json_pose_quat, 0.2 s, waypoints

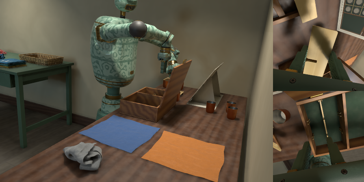R 416 -97 230, -1 0 -100, -5 -100 0, 35. L 443 113 126, 30 -52 -80, 79 -34 51, 44. Base. Camera 846 -1551 516, -37 89 -28, 91 40 7
{"right": {"position": [0.416, -0.097, 0.230], "rotation": [0.001, 1.000, -0.025, -0.004], "gripper": 0.035}, "left": {"position": [0.443, 0.113, 0.126], "rotation": [0.313, 0.820, 0.479, -0.002], "gripper": 0.044}, "base": [0.000, 0.000, 0.000]}

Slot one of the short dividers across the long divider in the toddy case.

{"right": {"position": [0.420, -0.091, 0.242], "rotation": [0.005, 1.000, -0.025, -0.004]}, "left": {"position": [0.452, 0.079, 0.141], "rotation": [0.419, 0.824, 0.380, -0.006], "gripper": 0.038}}
